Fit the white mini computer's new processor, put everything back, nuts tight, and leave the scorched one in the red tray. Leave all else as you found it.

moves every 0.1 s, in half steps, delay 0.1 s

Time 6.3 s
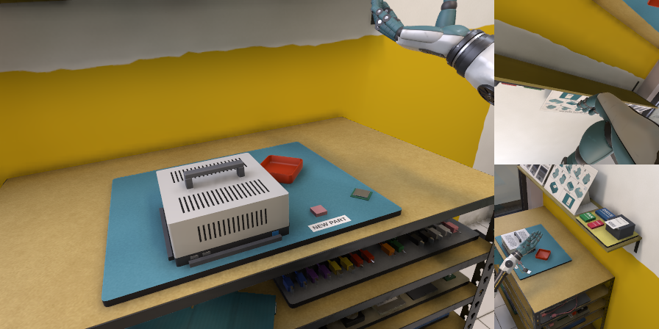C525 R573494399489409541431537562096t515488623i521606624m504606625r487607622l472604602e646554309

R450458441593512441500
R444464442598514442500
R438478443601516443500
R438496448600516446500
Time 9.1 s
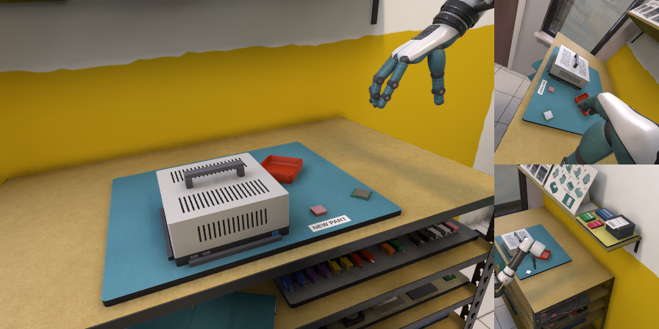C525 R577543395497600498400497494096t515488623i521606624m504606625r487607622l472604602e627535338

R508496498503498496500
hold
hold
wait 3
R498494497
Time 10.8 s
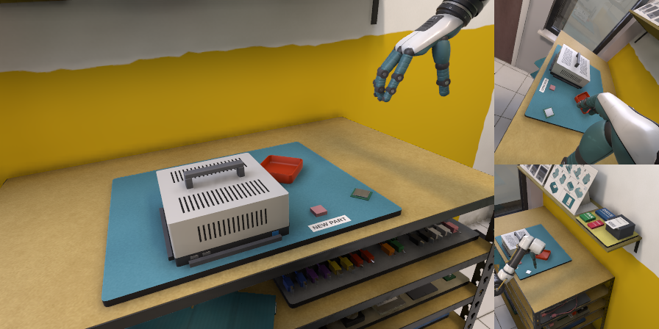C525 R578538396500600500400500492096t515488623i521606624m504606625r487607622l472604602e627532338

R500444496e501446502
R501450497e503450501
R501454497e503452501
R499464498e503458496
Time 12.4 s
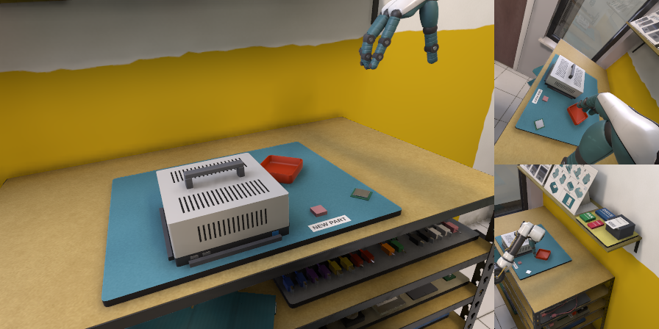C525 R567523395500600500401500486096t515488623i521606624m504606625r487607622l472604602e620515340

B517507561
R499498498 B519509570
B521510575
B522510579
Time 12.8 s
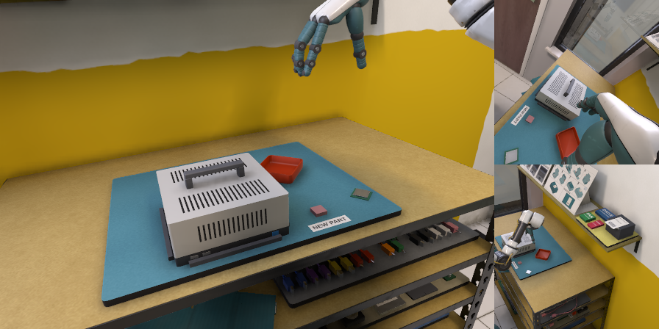C525 R533524393500600500405500468096t515488623i521606624m504606625r487607622l472604602e598515347

B522510581
B522510580
B522510579
B521509574
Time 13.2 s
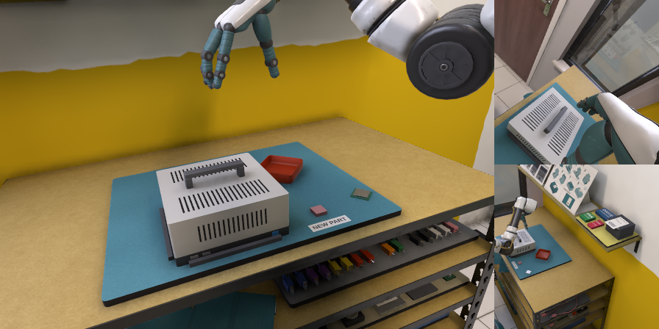C525 R493524380500600500415500447096t515488623i521606624m504606625r487607622l472604602e567516351

B519509569
B516508560
B514506552
B511504541
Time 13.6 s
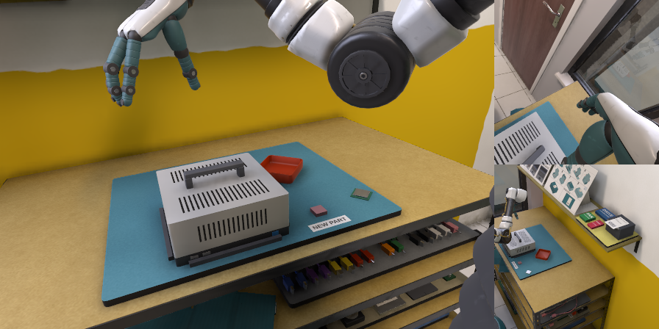C525 R463524362500600500427500431096t515488623i521606624m504606625r487607622l472604602e540516348

B508503529
B505502516
hold
hold
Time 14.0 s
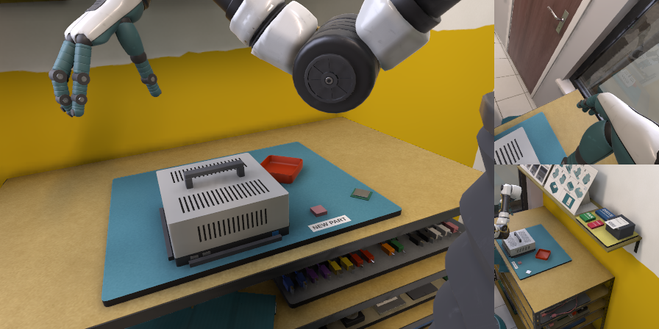C525 R452524354500600500433500426096t515488623i521606624m504606625r487607622l472604602e528516345

hold
hold
hold
hold
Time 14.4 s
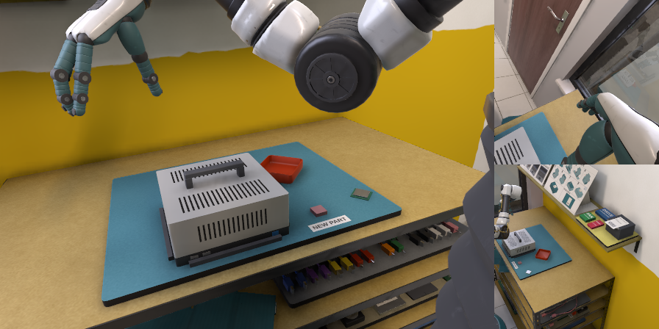C525 R453524355500600500432500426096t515488623i521606624m504606625r487607622l472604602e528516345

hold
Ri501500500m501500500r500484501l500495502
R503496498i502500500r500456492l502471507
Ri502500500m502500500r502439465l506443491
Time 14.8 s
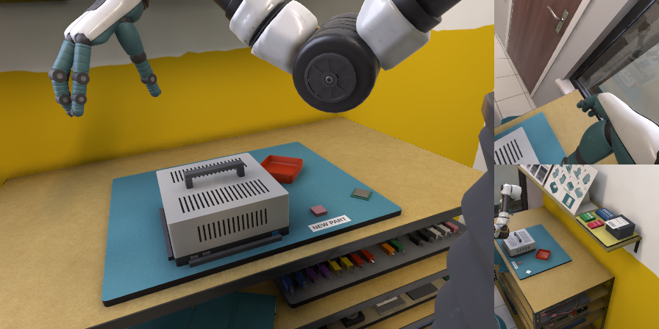C525 R453524355500600500433500426096t515488623i522605624m505606625r487596623l472600604e528516345

Rr503454448l507443463
Rr502480459l505468453
Rl501494470
Rl500502489
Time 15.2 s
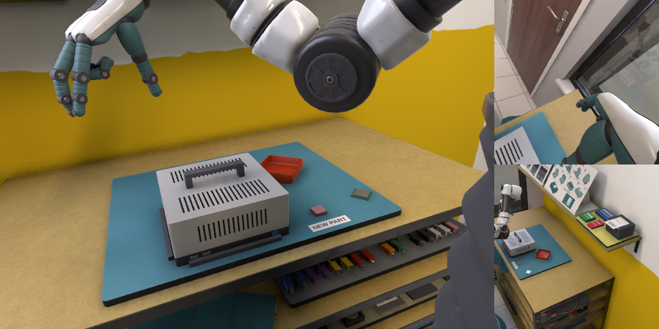C525 R453524355500600500432500426096t515488623i523606624m506606625r490540571l479538566e528516345

R503496496500502500500t500503501i500496501m500496500r500501496l500501496
R511504503500520500500t500512501i500485501m500488500
R522514511500544500500m500488500
R532520516500560500500t500512500i501489500m500488500
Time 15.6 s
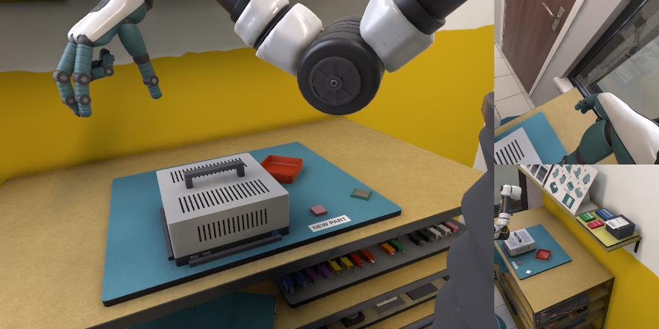C525 R454525355500600500426500432086t515496625i523595626m506598625r490540567l479539560e529517345

R534520515500566500500t500511500i501489500m500488500
R534522515500568500500t500513500i500488500m500488500
R531522515501566502500t500513500i500489500m500488500
R529522516502566499500t500511500i500488500m500488500
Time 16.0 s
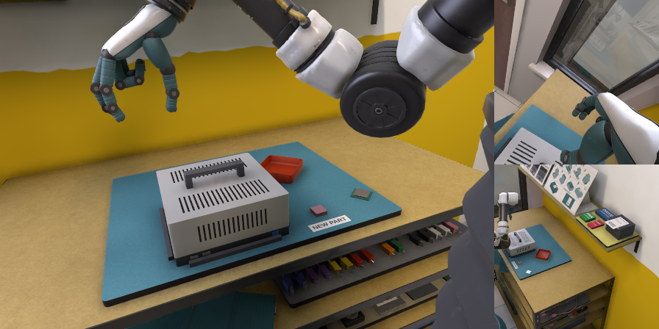C525 R460529359500600499404500471056t515510624i524580626m506583625r490540567l479539560e542525345

R531524515502566499500t500510500i500495500m500489500
R531524515500564500500t500508500i500494500m500495500
R532528516500566500500t500503500i500497500m500496500
R530528517500566500500t500499500i500499500m500499500
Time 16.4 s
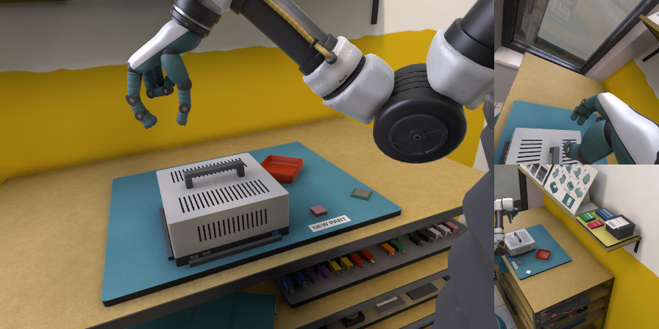C525 R466535363500600500401500516034t515522624i524571626m506572625r490540567l479539560e550532339

R530530517502564499500t500504499i500497499m500496499r500500499l500500499
R532532516502564499500t500502500i500499500m500499500l500499500
R531534515502566499500t500504499i500498499m500498499
R529534516502566499500t500500501i500501500m500501500
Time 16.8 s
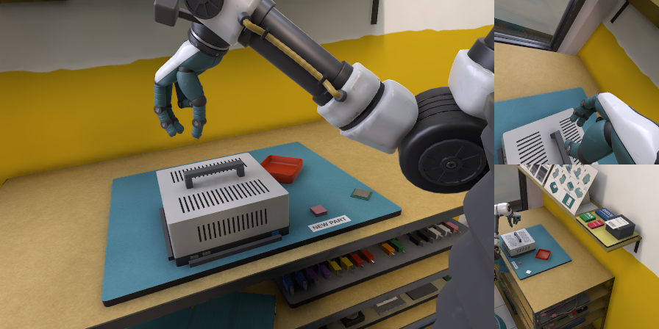C525 R473541367499600500418500558030t515524624i524569625m506569625r490540566l478539559e554537329

R529534516501566497500t500499500l501500500
R530534517499566498500
R529532516500564500500
R522522511502544499500
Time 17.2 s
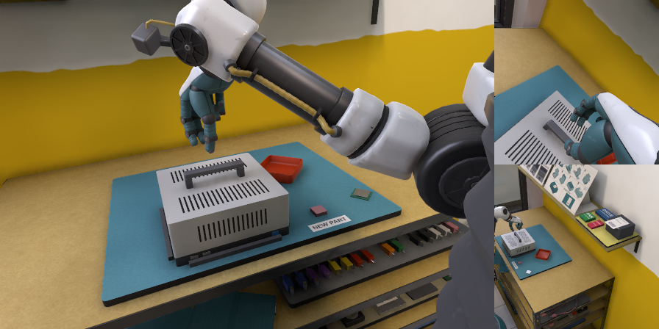C525 R479548370500600500452500588031t515524624i524569625m506570625r490540566l479539560e554539320

R511510503502520499500
hold
R499498498500500500500
R499496498
R499502498
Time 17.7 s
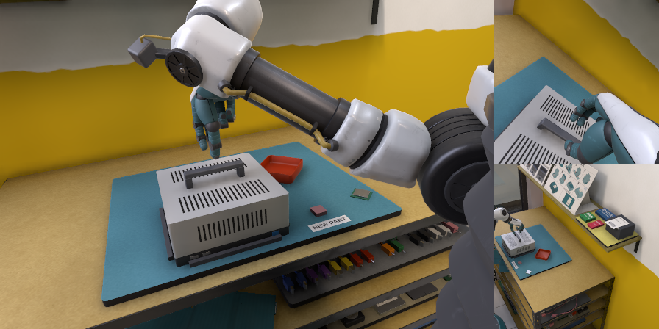C525 R481551372500600500465500594031t515523624i524569625m506570625r490540566l479539560e554539318

R499516498
R501530497
R501534497
R501532497
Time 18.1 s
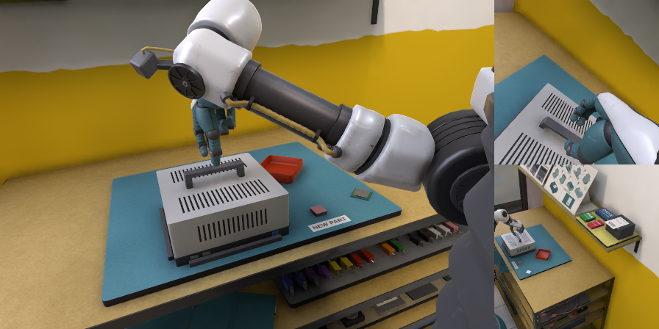C525 R481555372500600500465500594031t515523624i524570625m506570625r490540566l479539560e555540318

R499528498
R501522497
hold
hold
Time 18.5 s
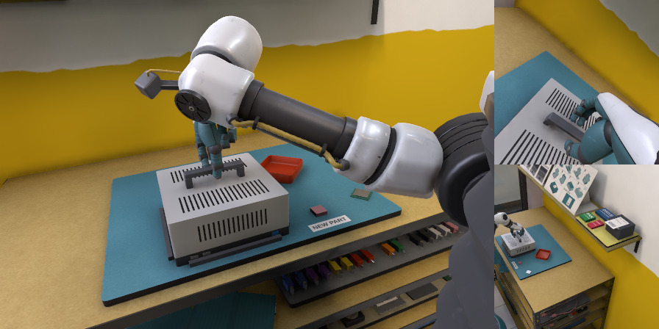C525 R481561372500600500465500594031t515523624i524570625m506570625r490540566l479539560e557540317

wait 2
Rt500503500i500497500m500497500
Rt500504500i500496500m500496500
Rt500504500i500496500m500496500
Rt500504500i500496500m500496500
Rt500503500i500496500m500496500
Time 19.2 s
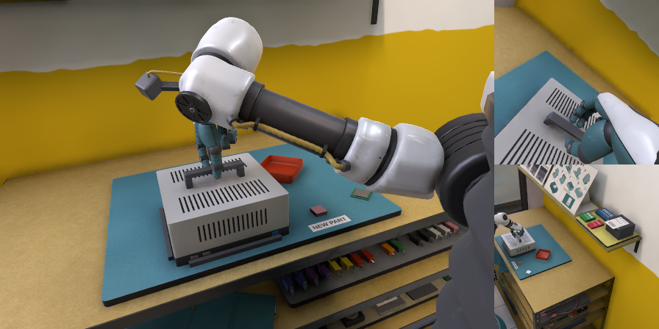C525 R481561372500600500465500594024t515527624i524566625m506566625r490540566l479539560e557541316

Rt500503500i500496500m500496500
Rt500503500i500496500m500496500
Rt500503500i500496500m500496500
Rt500504500i500499500m501500500
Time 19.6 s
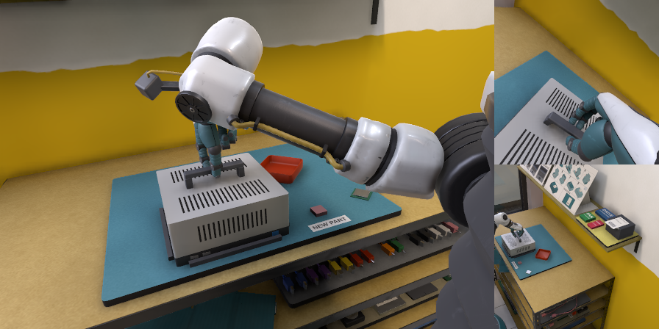C525 R481561372500600500465500594016t515531624i524561625m506561625r490540566l479539560e557541316

R501498497t500499500
Rt500507498i499496498m500496498l500500499
Rt501515495i498491497m499492497r500500497l500500498
Rt502521492i498488496m499489495l501500497
Rm499490496r500500497
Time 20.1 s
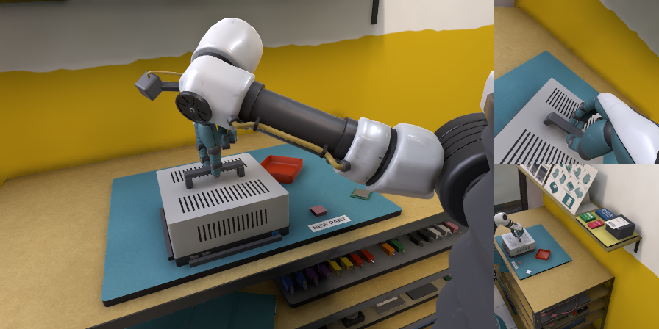C525 R481561372500600500465500594011t515533624i524559625m506560625r490540564l479539558e557541316

Rr500500497l501501497
Rt502520493
Rr500500497l500500498
Rr500501497l500500498
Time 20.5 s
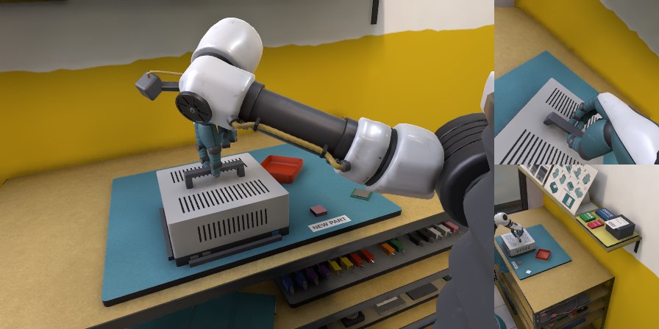C525 R481561372500600500465500594011t515534624i524559625m506559625r490540561l479540555e557541316

R501492497
R501480497
R499462498r500501498l500501498
R499444498
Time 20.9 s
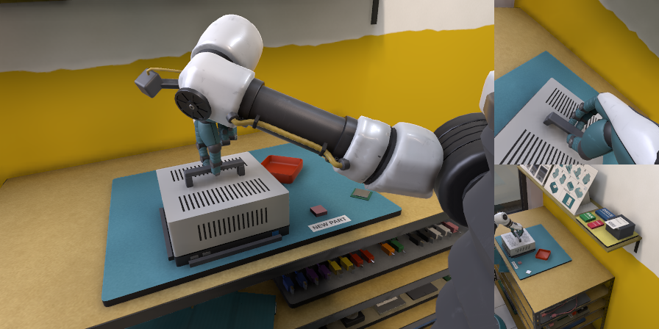C525 R481559372500600500465500594011t515534624i524559625m506559625r490541558l479540553e557540316

R499432498
R501430497r499501499l500501499
R498434505
R490448524
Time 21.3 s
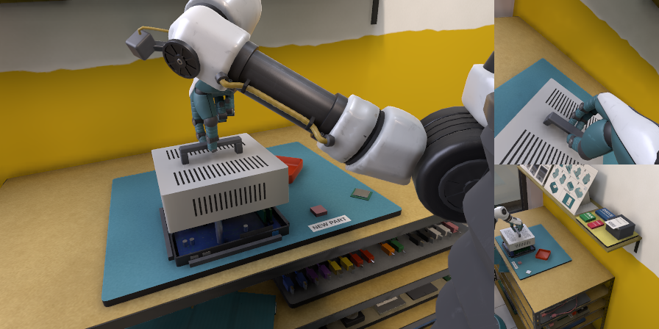C525 R481547372500600500465500594011t515534624i524559625m506559625r490542556l478541551e553539318

R480464546
R469478568
R466488581
R462492588
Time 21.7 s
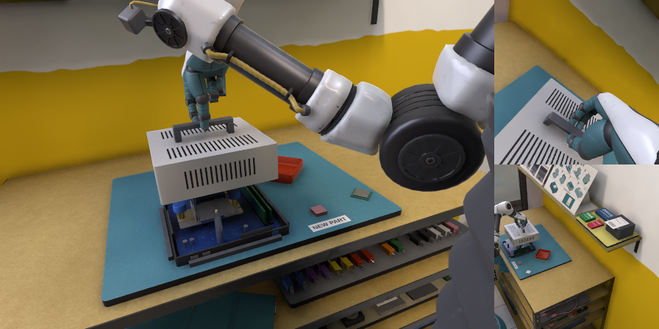C525 R476542382500600500465500594011t515534624i524559625m506559625r490542556l478541551e548535328

R462492588
R461492586
R462492588
R463494585
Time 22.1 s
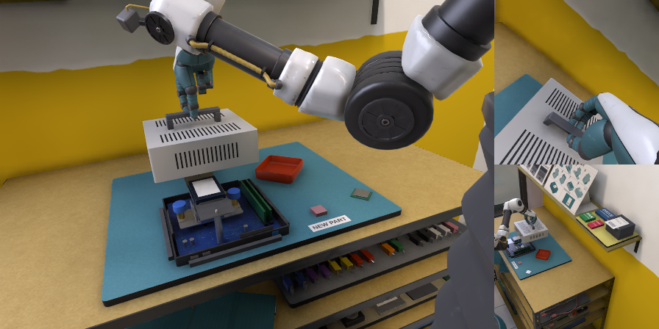C525 R468541400500600500465501594011t515534624i524559625m506559625r490542556l478541551e542527341

R466500581
R470516572
R474538560
R480562546
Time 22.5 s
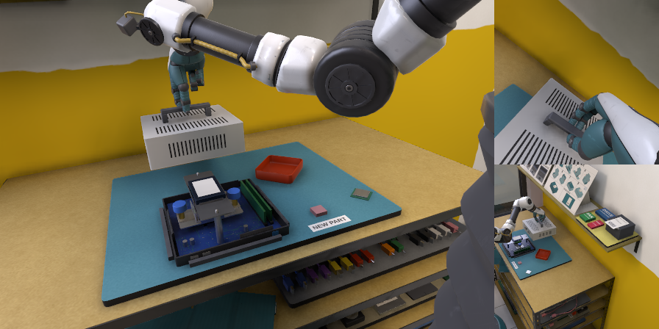C525 R462544417500600499465501594011t515534624i524559625m506559625r490542556l478541551e535518349

R485576534
R489580525
R492568518
R497542506
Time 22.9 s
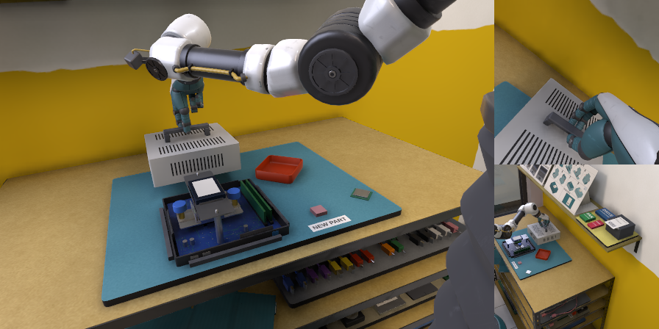C525 R459559424500600499465501594011t515534624i524559625m506559625r490542556l478541551e530514349

R499522498
R500510496
R503508496
hold
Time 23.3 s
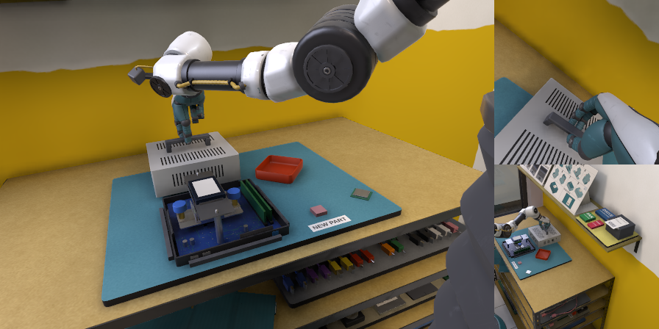C525 R458565425500600500465500594011t515534624i524559625m506559625r490542556l478541551e528513349

R503498496
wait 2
Rt500512496i499493498m500494497
Rt500502500i500499500m500499500
Rt500498500i500502500m500502500
Rt500497500i500504500m500504500
Rt500493500i500508500m500509500r500499501l500499501
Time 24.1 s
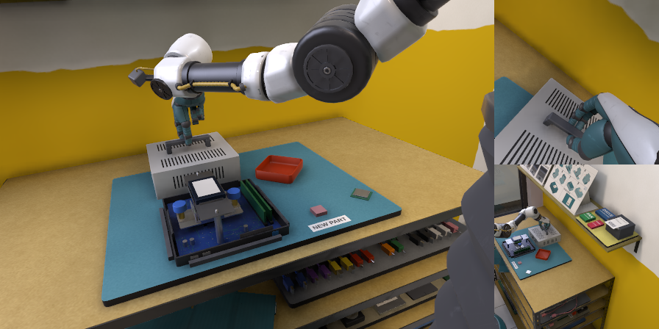C525 R458565425500600500465500594014t515532624i524560625m506560625r490542556l478541551e528513349

Rt500480500i500520500m500520500r501497503l501498503
Rt500475500i500526500m500526500r500499506l501498505
Rr500499505
hold
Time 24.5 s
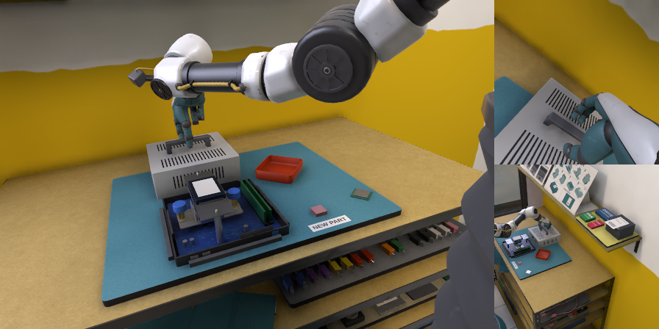C525 R458565425500600500465500594051t515514625i524580626m506580625r490540560l479539554e528513348

Rr500500502l500500502
Rr500500502
Rr500500502l500500502
R501494497r500500502
R501486497r500500502l501500502
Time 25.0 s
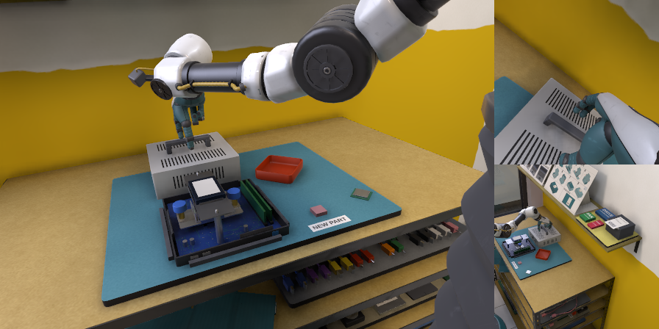C525 R458565425500600500465500594071t515504624i524590625m506590625r490540564l478539558e528513348

R503476489500494500500
R511466471500480500500
R517460453500464500500
R523466439500452500500
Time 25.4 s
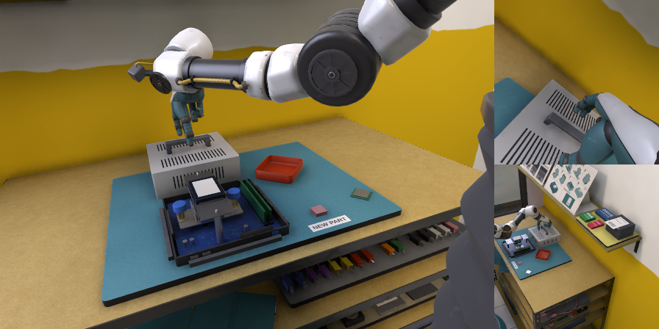C525 R459562423500600500460500592071t515504624i524590625m506590625r490540566l479539559e531516349

R524478429500442500500
R526492419500436500500
R526500416500434500500
R528506415500434500500
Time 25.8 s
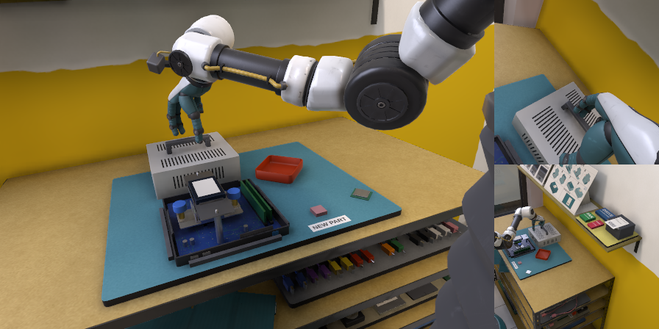C525 R463558410500600501430499571071t515504624i524590625m506590625r490540566l479539559e547524349

R527506418500434500500
R527506418498432501500
R525506417498432501500
R526508416498434501500
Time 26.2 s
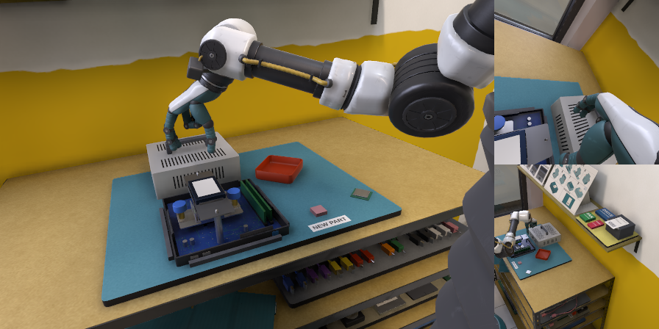C525 R468559394499600501406499534071t515504624i524590625m506590625r490540566l479539559e561528351

R526508416498434501500
R526506419498434501500
R526506419498434501500
R519504436498448501500
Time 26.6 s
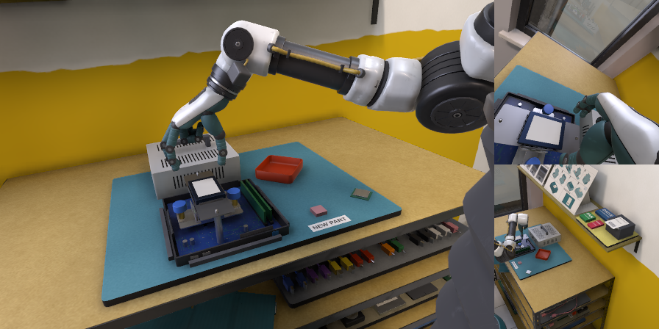C525 R473561378499600501401499489071t515504624i524590625m506590625r490540566l479539559e570528352

R511502466498472501500
hold
R499498498
R499498498499500498500
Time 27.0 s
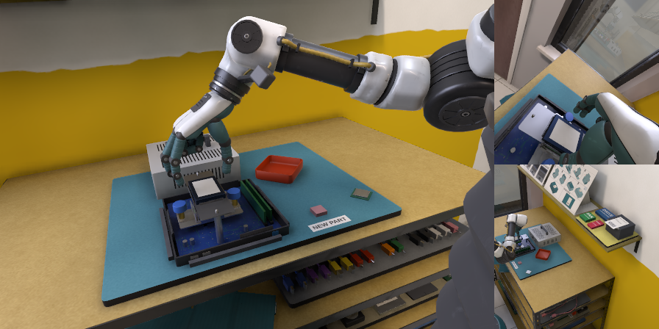C525 R476562370498600500406498466071t515504624i524590625m506590625r490540566l479539559e572527353

hold
hold
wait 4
R499498498
hold
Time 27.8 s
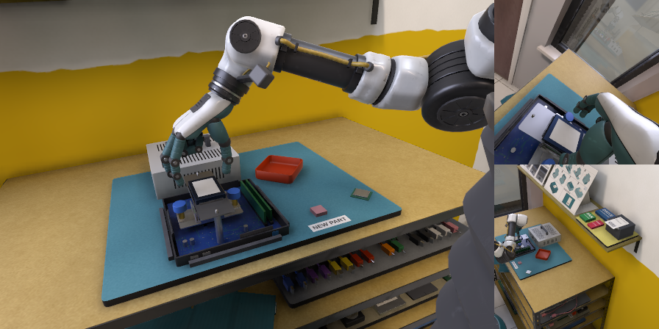C525 R476562370499600499406498466071t515504624i524590625m506590625r490540566l479539559e571527353

hold
hold
R502510499
R502524499
R501532497
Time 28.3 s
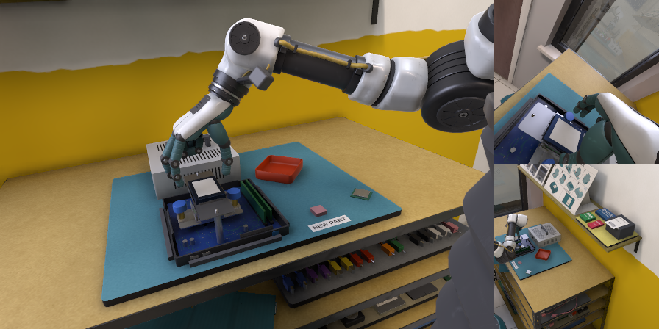C525 R476564370499600499406499466071t515504624i524590625m506590625r490540566l479539559e571528352

R499530498
R499524498
R501518497
R501508497
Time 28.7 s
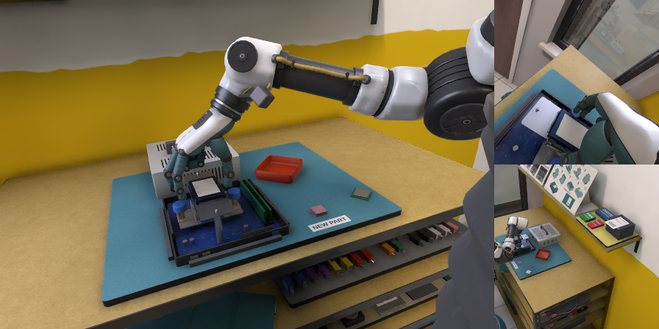C525 R476570370499600499406499466071t515504624i524590625m506590625r490540566l479539559e571529350

R501502497
R499498498
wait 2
Rt500506500i500495500m500495500
hold
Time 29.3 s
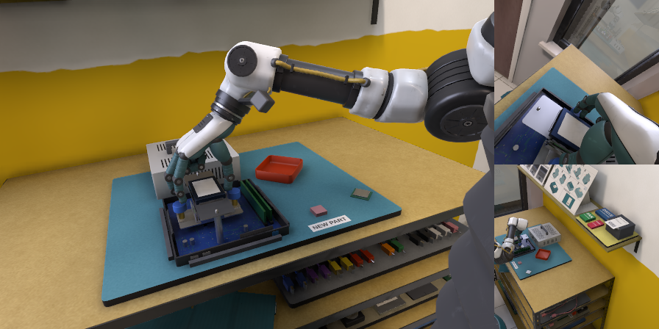C525 R476571370499600499406499466071t515504624i524590625m506590625r490540566l479539559e571530349

Rt500506500i500495500m500495500
Rt500505500i500495500m500495500
Rt500505500i500495500m500495500
Rt500500501i500495500m500495500
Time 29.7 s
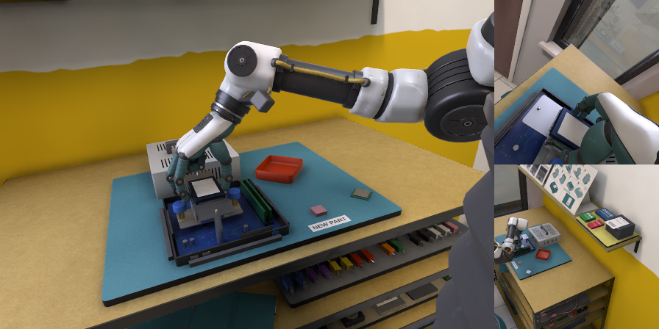C525 R476571370499600499406499466059t515510624i524583625m506584625r490540566l479539559e571530349

Ri499500500m501500500
Rt500507500i499498500m500498500r500500499
Rt501514499i499496500m500497500r500500497l500500498
Rt501516498i500493499m499493499
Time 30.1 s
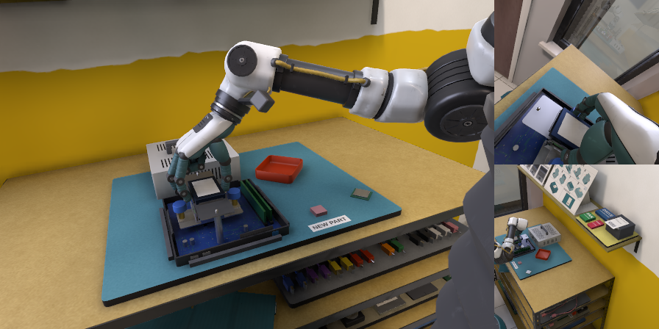C525 R476571370499600499406499466056t515510625i523581625m506581625r490540565l479539559e571530349

Rr500500497l501500497
Rt501515498i500491499m500492498r500500497
Rr500500497l501501497
Rr500500497
Ri499492500m500493499r500500497l500500498
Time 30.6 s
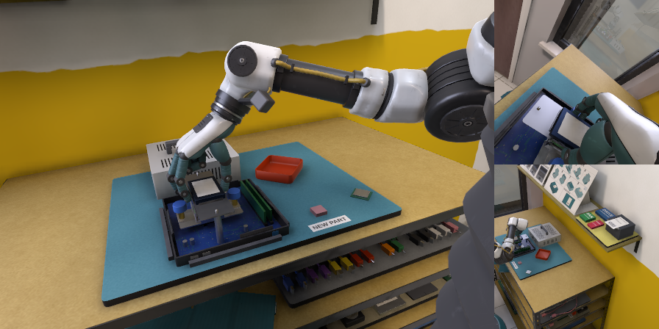C525 R476571370499600499406499466054t515511624i524580625m506581625r490540561l479539556e571530349

R501494497r500501497l500500498
R501486497
R501478497
R499472498i499492499r500501499l500501499
